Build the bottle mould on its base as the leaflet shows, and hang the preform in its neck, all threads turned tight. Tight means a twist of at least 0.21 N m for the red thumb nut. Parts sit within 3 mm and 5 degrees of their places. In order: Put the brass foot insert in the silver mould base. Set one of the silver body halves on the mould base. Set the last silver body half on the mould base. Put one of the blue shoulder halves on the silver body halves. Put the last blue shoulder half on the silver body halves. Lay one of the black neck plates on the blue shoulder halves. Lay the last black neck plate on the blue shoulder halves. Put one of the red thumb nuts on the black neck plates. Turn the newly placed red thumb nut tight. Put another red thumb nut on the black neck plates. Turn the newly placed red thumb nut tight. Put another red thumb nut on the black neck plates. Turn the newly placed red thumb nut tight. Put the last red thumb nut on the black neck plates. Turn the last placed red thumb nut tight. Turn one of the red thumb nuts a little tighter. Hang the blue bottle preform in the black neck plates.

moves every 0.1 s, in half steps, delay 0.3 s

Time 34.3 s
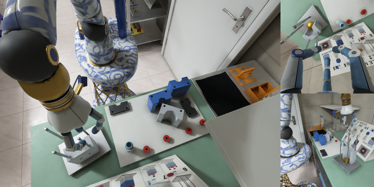C560 R469604280509597478585481450034t500474645i521512645m479512645e453527372

R606540562489426521500
R607544564493426521500
R605546564497428521500
R603548563497428521500
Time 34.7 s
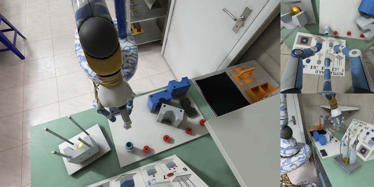C560 R493610294512595470599490508041t500471647i524514647m476514647e457525384

R602552560498428519500
R599556559502430516500e528516440
R592560554503434512500e531522435
R580562546503442508500e534526438
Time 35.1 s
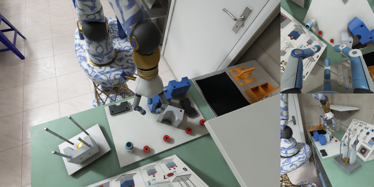C560 R516620308512596473580507559041t500471647i525514647m475514647e461526380

R557556534503458503500
R532542521504476502500
R512522507503490499500
R502508501
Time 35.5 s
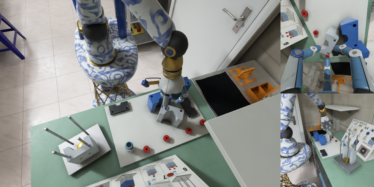C560 R536633320513597481541513590041t500471647i525514647m475514647e468531367

hold
hold
hold
hold
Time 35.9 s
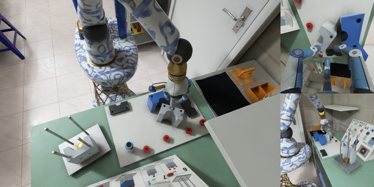C560 R540639322514598484531511595041t500471647i525514647m475514647e471533362

R502508495505500513500
R504520491509500524500
R507532490512502523500
R505534493510500517500
R502536496504500511500
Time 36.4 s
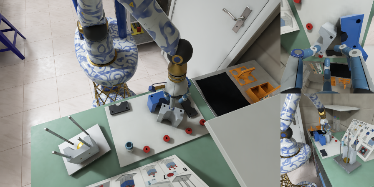C560 R540640322511598485531511595041t500471647i525514647m475514647e472534360

R501538498t500503500i497498500m503498500
R500536500t500505500i495497500m505497500
R499530502t500505500
R500518500t500505500i495497500m505497500
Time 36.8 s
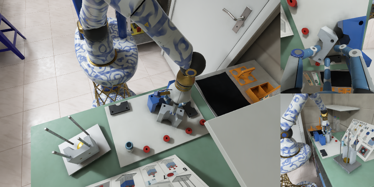C560 R541647320498600492530508595041t500471647i525514647m475514647e479541352

Rt500505500i495497500m505497500
Rt500501500i495497500m505497500
Ri495496499m500500499
Ri494496499
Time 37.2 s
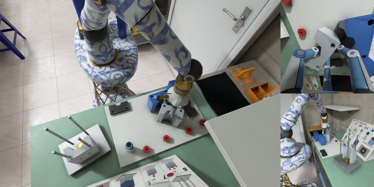C560 R541654320497600492530509595031t500476647i520512647m480512647e482543350

Ri494496499
hold
Ri494495499
Ri494495499
